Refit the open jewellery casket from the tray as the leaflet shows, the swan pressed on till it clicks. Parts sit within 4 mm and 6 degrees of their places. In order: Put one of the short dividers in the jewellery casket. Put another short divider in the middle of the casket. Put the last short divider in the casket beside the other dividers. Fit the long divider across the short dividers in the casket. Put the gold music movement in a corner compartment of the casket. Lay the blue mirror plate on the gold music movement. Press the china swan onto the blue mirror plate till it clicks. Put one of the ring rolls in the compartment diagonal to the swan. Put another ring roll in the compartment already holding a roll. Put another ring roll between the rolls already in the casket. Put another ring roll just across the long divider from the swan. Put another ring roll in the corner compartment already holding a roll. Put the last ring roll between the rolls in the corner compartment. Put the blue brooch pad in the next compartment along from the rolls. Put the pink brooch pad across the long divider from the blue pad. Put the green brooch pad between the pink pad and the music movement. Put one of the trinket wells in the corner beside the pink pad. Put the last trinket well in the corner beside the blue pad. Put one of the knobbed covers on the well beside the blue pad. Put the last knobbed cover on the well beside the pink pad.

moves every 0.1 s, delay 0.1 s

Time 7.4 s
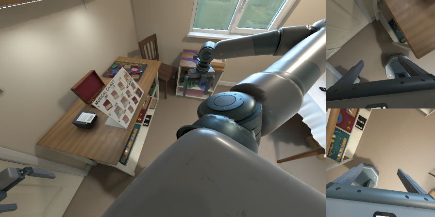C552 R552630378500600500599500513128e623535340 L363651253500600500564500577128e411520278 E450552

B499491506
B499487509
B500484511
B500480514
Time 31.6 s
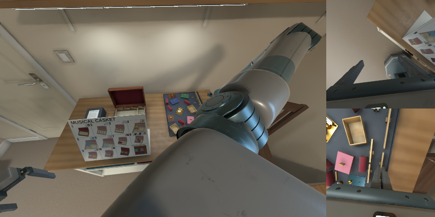C552 R589690369501600500599499511004e615542352 L363651253500600500564500577128e411519278 E450552

R475465499
R454473501
R436483502
R424492503
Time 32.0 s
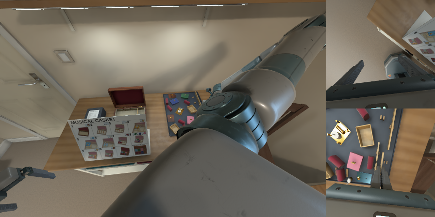C552 R582681370501600500599499511004e617538350 L363651253500600500564500577128e411519279 E450552

R420496503500501500500
R420497504
R420498503
R420498502
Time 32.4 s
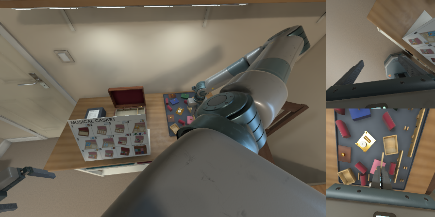C552 R555679371501600500599499511004e610548357 L363651253500600500564500577128e412519278 E450552

R420498502
R420497503
R420497503e446538531
R420498503501500501500
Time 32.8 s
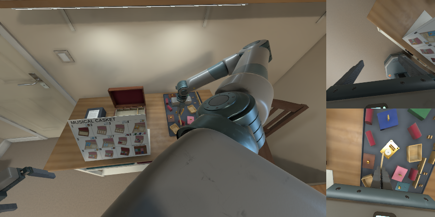C552 R525678373501600500599499510004e593566371 L363651253500600500564500577128e412519278 E450552

R420497503501500501500
R420498503
R420497503
R420497503
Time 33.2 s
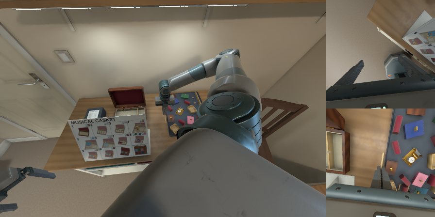C552 R501678374501600500599499510004e577574377 L363652253500600500564500577128e412519278 E450552

R420497502
R419497502e425519510
R419497502
R420497503
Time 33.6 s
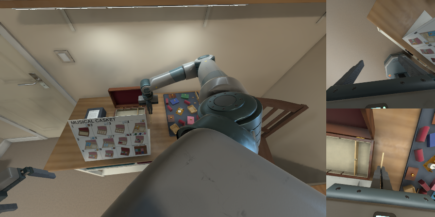C552 R473678375501600500599499510004e553583382 L364651253500600500564500577128e412519278 E450552

R421498503
R427500502
R436502502501501501500
R455507501
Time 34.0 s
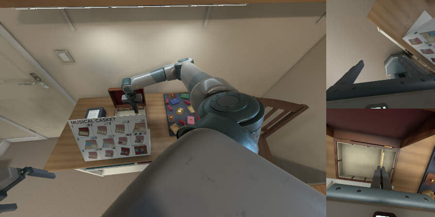C552 R446678377501600500599499510004e528587382 L364651253500600500564500577128e413519278 E450552

R473511500
R488509500
hold
R500501499
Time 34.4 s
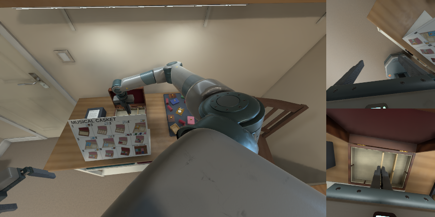C552 R434681377500600500600500509004e516590379 L364651253500600500564500577128e413519278 E450552

hold
hold
hold
R500499499
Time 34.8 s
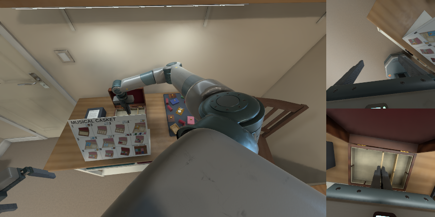C552 R434681377500600500600500509004e516590379 L364651253500600500564500577128e413519278 E450552

R500499499500500499500
hold
hold
hold
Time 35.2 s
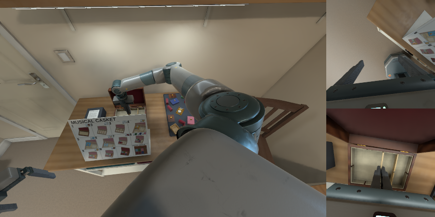C552 R434681378501600500600499509004e515590379 L364651253500600500564500577128e413519278 E450552

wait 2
R500500499
R500501499
R500502499
R500503499
R500504498
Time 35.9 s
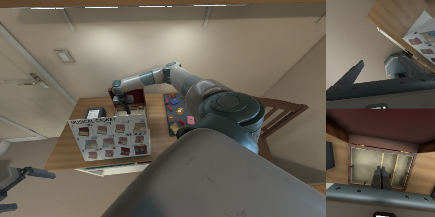C552 R434682378501600500600499509004e515591379 L364651253500600500564500577128e413519278 E450552

R501504498
hold
hold
hold
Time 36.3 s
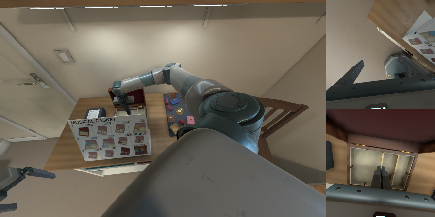C552 R434683378501600500600499509004e515591379 L364651253500600500564500577128e413519278 E450552

R500496500502499501500
R500493500503499501500
R500492500
R500495499
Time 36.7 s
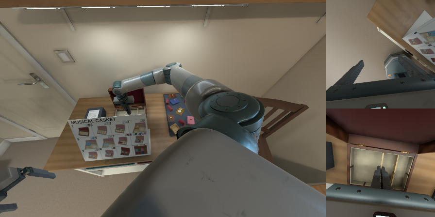C552 R434682378500600502599500510004e516591379 L364651253500600500564500577128e413519278 E450552

R500499499
R500502499
R500504498
R501504498
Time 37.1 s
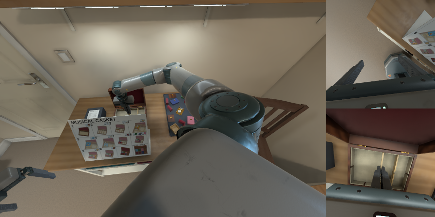C552 R434682378500600502599500510004e516591379 L364651253500600500564500577128e413519278 E450552

R501503499
hold
R500499499
hold
hold
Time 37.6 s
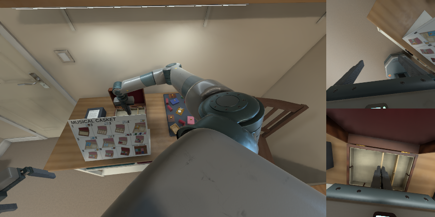C552 R434684378500600502600500510004e516592379 L364651253500600500564500577128e413519279 E450552

R500501499
R500502499
R500502499
hold
hold
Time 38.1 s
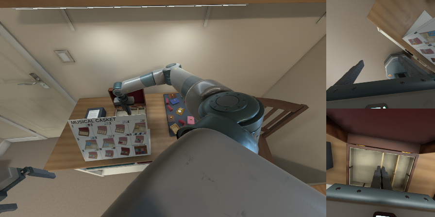C552 R434685378500600502600500510004e516592379 L364651253500600500564500577128e413519279 E450552

hold
R500500499
R500503499
R500505499
R500506499
R500506499
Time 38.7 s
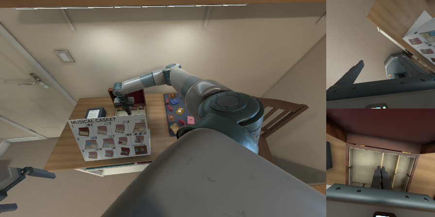C552 R434686378500600502599500510004e515593378 L364651253500600500564500577128e413519279 E450552

R500506499
R501506499
R501506499
R501506499
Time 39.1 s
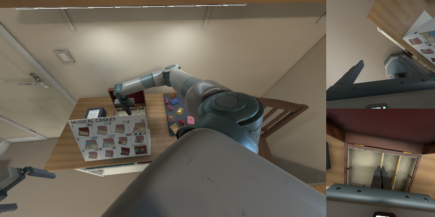C552 R434688378500600502599500510004e515594378 L364651253500600500564500577128e413519279 E450552

R500507499
R500506499
R500506499
R500506499
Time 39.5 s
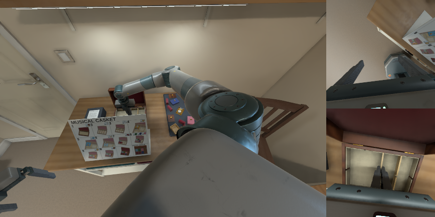C552 R434690378500600502600500510004e514595377 L364651253500600500564500577128e413519279 E450552

R500499499
hold
hold
hold
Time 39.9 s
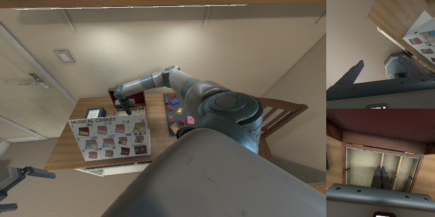C552 R433690378500600502600500510004e514595377 L364651253500600500564500577128e413519279 E450552

hold
hold
R500499499500500500510
hold
hold
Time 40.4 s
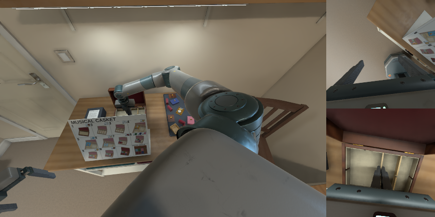C552 R434690378500600502600500510009e514595377 L364651253500600500564500577128e413519279 E450552

hold
R500496498
R501487498
R503477499
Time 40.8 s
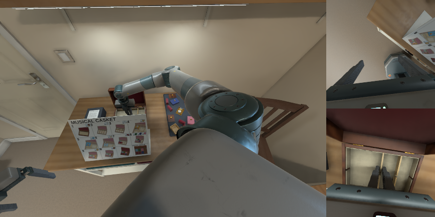C552 R434690378500600502600500510014e514595377 L364651253500600500564500577128e413519278 E450552

R512470499
R525470500
R547477500
R565487501
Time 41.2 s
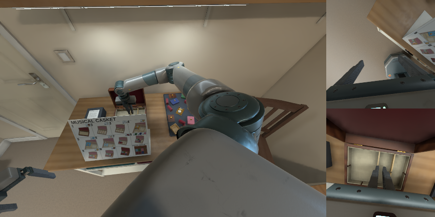C552 R441680378500600502600500510014e524589381 L364651253500600500564500577128e413519278 E450552

R578495501
R581498501
R582499501
R582499501499500499503
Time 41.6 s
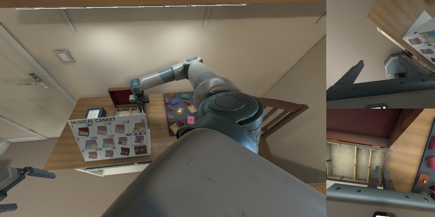C552 R464679379499600502600500510014e542586383 L364651253500600500564500577128e412519278 E450552

R582499501
R582499501
R582499501499499500500
R582499501
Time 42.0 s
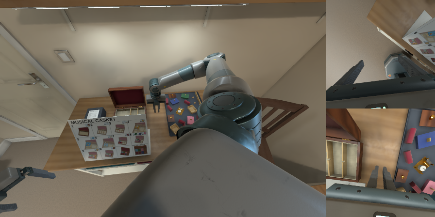C552 R492679380500600502599500510017e568579380 L364651253500600500564500577128e412519278 E450552

R582499501
R582499501
R582499501499500499500
R582499501
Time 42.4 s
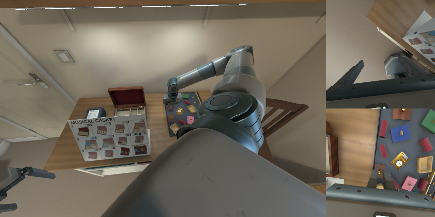C552 R520679381499600501599500511017e590568372 L363651253500600500564500577128e412519278 E450552

R582499501
R582499501500500500503
R582499501e534465471
R580499501
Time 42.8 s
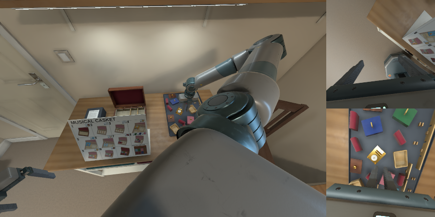C552 R552680382500600501599500511020e608551360 L363651253500600500564500577128e412519278 E450552

R575501502
R566504501499500499500
R547508500
R528510500
